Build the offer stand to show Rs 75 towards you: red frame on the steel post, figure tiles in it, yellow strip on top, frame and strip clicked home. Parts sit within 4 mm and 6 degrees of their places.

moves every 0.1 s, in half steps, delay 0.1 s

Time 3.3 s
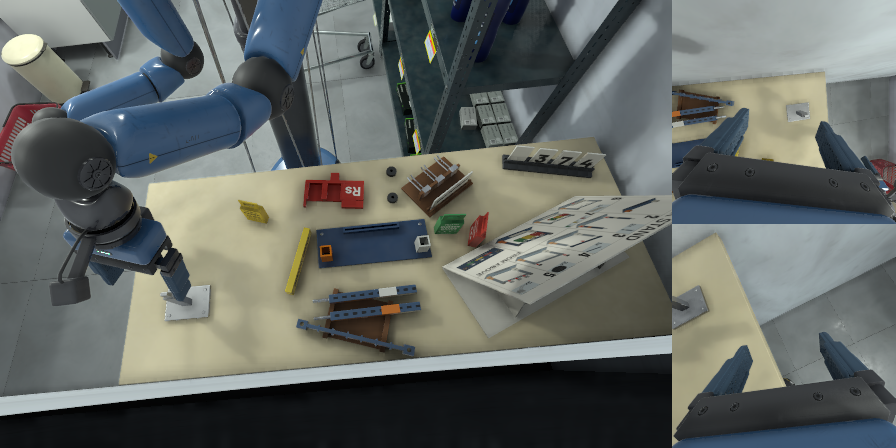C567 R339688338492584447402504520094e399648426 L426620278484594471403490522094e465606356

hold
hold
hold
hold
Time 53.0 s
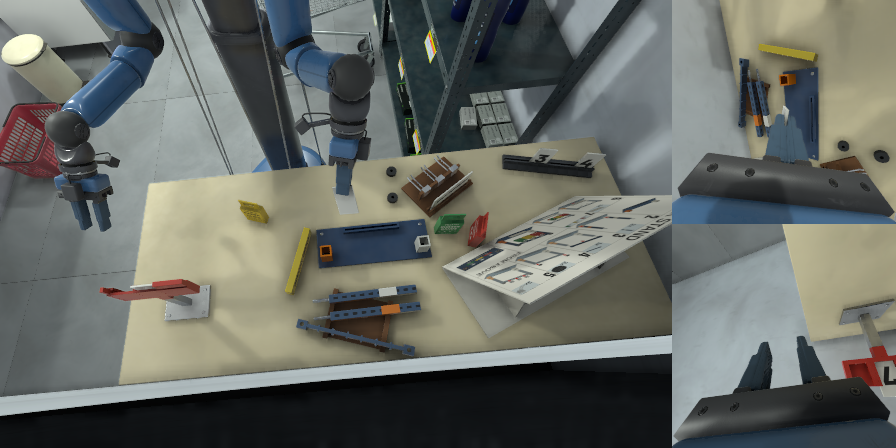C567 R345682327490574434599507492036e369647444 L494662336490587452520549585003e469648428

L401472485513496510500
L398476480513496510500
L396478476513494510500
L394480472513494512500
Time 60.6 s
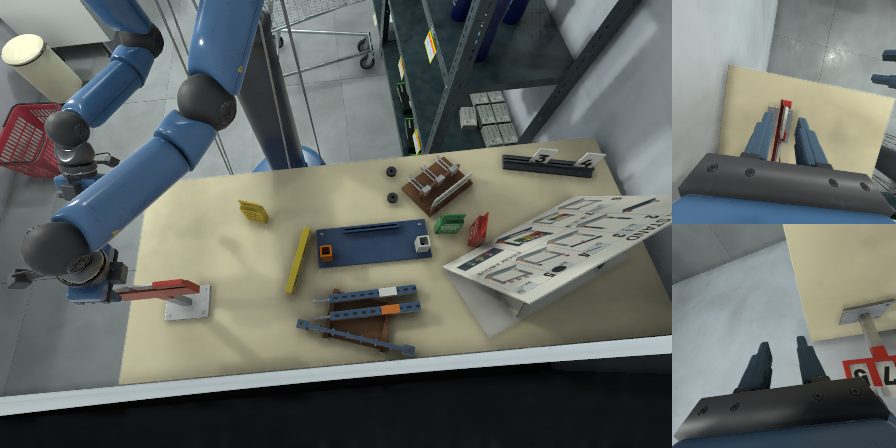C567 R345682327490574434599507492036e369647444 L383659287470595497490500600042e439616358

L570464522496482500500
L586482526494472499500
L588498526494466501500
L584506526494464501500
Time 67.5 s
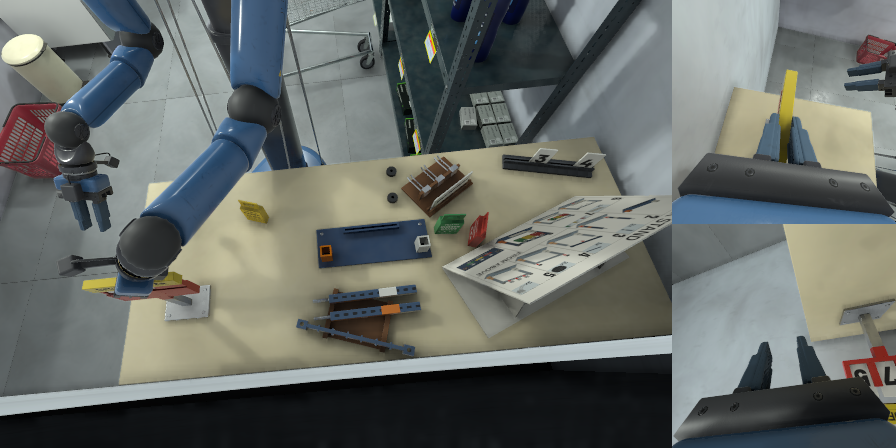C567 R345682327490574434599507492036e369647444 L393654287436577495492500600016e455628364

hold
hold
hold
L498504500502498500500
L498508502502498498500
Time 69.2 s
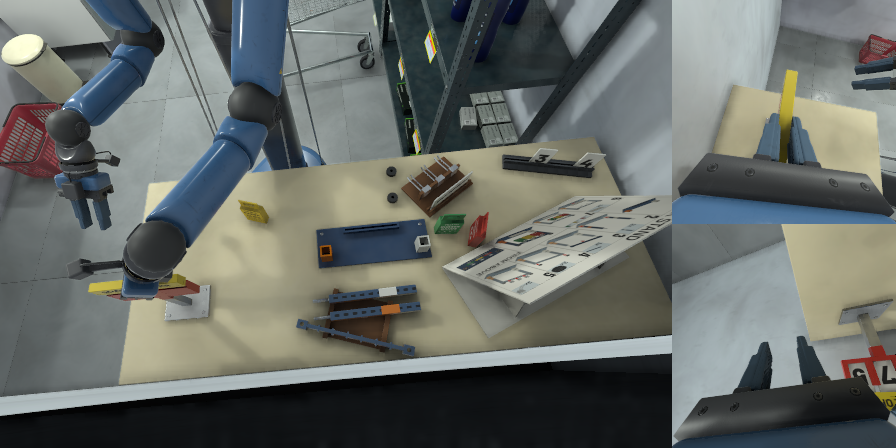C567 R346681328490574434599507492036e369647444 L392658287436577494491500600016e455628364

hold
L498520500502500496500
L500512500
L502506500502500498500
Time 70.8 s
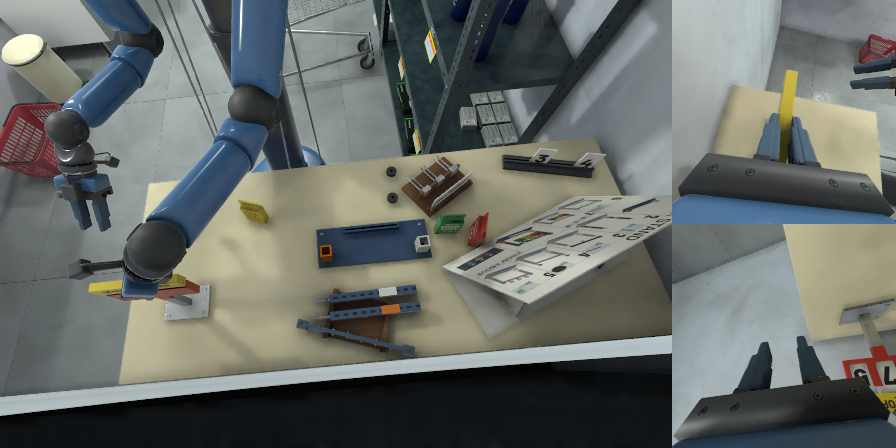C567 R345682327490574434599507492036e369647444 L392658287436577494491500600016e455628365

hold
L502498500502500498520
hold
hold
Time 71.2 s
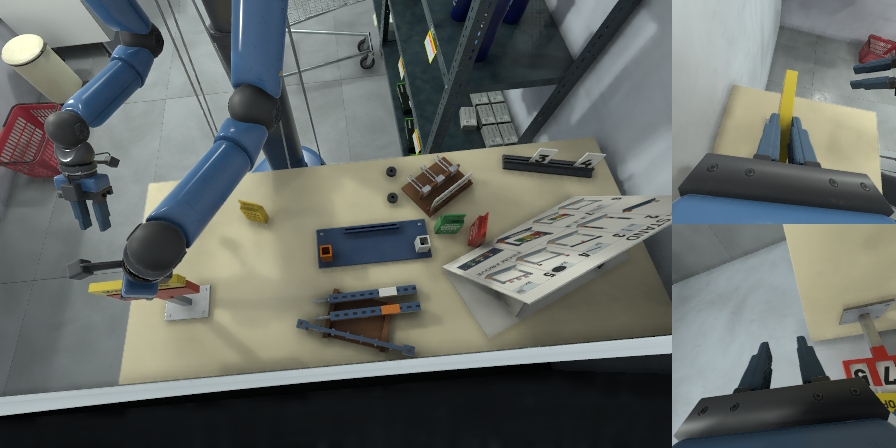C567 R345682327490574434599507492036e369647444 L392658287436577495491500600016e455628365

hold
hold
hold
hold
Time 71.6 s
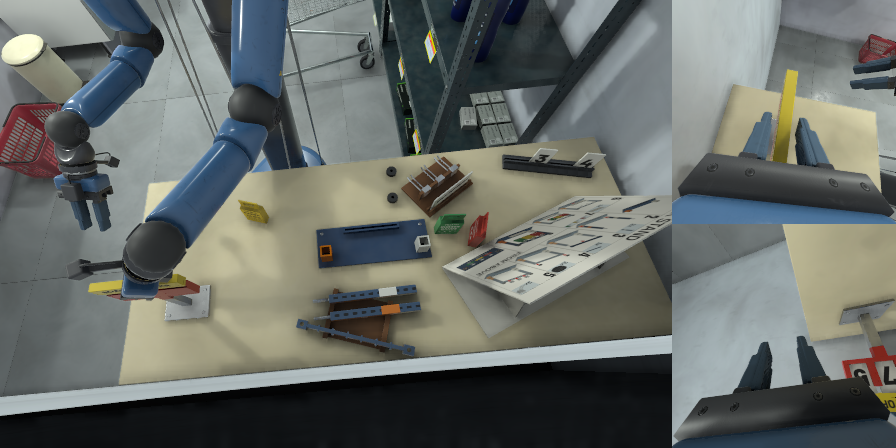C567 R345682327490574434599507492036e369647444 L393658287436577495491499600036e455628364

hold
hold
L504482500
L509464505
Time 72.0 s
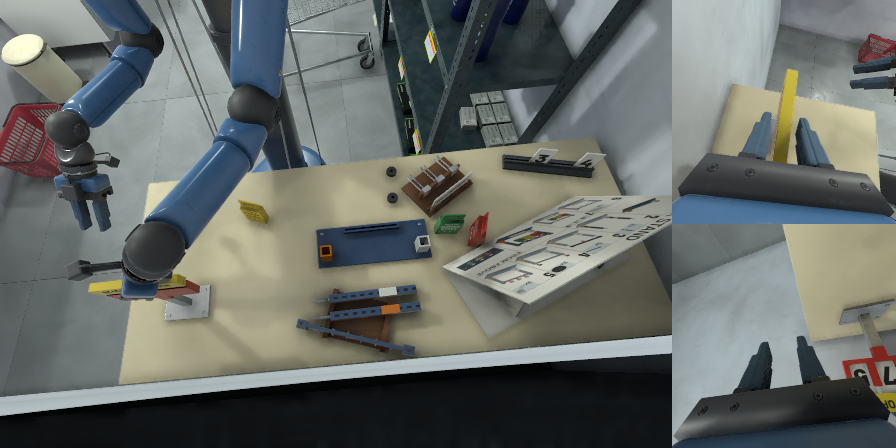C567 R345682327490574434599507492036e369647444 L393658287437577495491499600036e455628364

L514456522
L517458542
L518468558
L516478568
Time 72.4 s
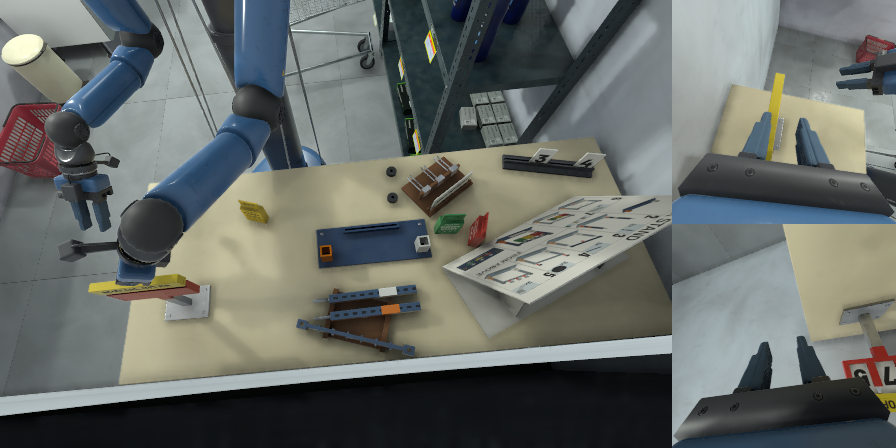C567 R345682327490574434599507492036e369647444 L396648295437577495491499600036e457632369

L516486574
L514492576
L514494576
L514496572
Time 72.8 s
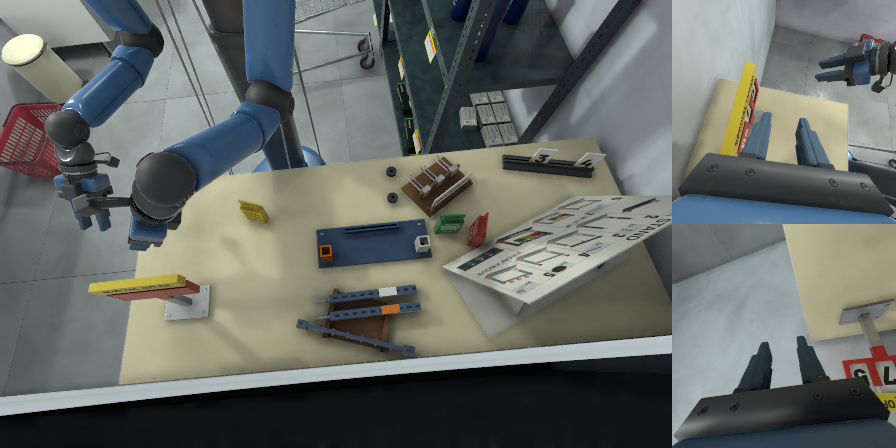C567 R345682327490574434599507492036e369647444 L400645311437577495490499600036e460639381

L509498559
L507498545
L503500525
hold
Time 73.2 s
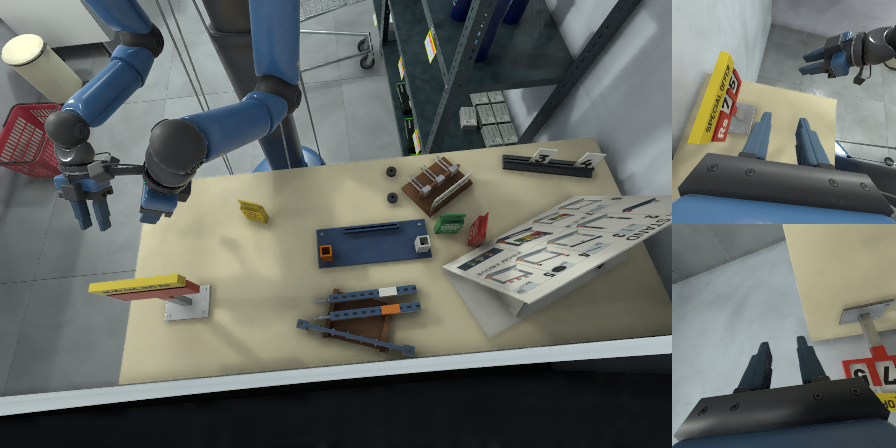C567 R345682327490574434599507492036e369647444 L402645321437577495491499600036e462642387

hold
hold
hold
hold
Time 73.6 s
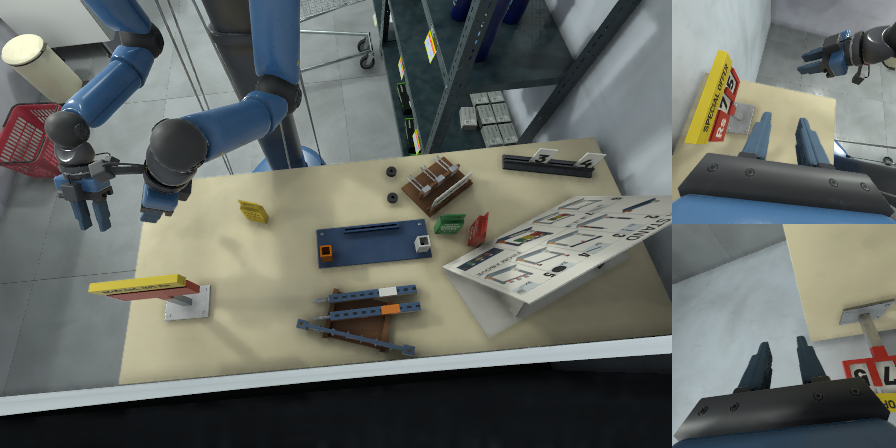C567 R345682327490574434599507492036e369647444 L402645321437577495491499600036e462642388

hold
hold
hold
hold
hold
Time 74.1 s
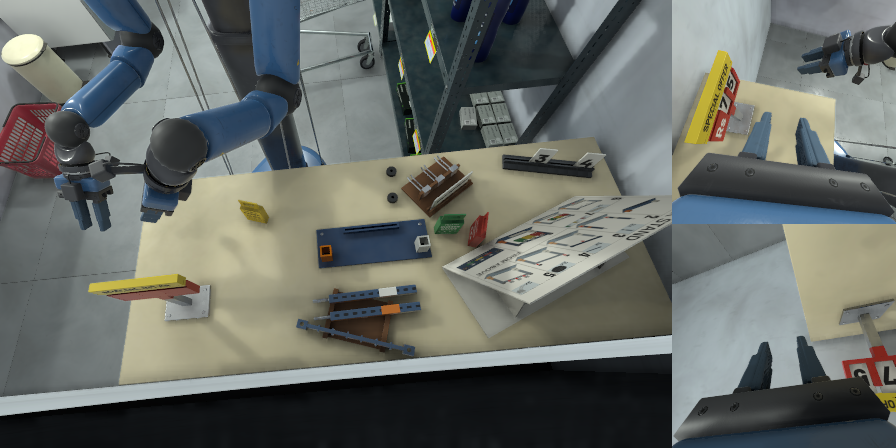C567 R345682327490574434599507492036e369647444 L402645321437577495491499600036e462642388

hold
hold
hold
hold
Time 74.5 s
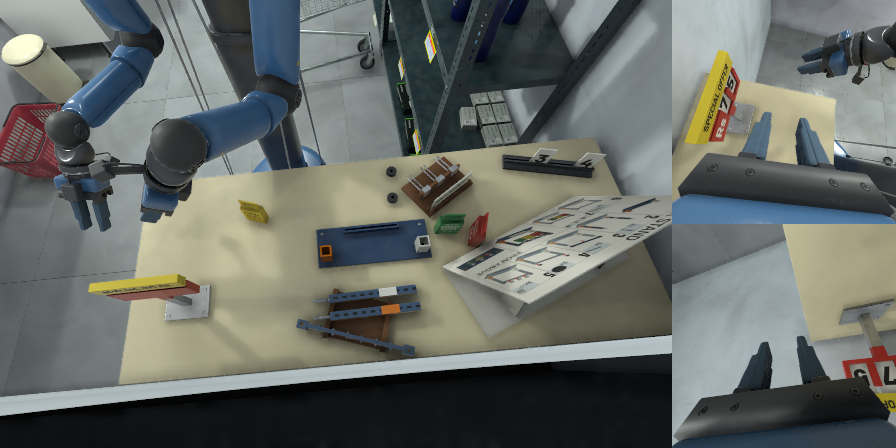C567 R345682327490574434599507492036e369647444 L402645321437577495491499600036e462642388

done
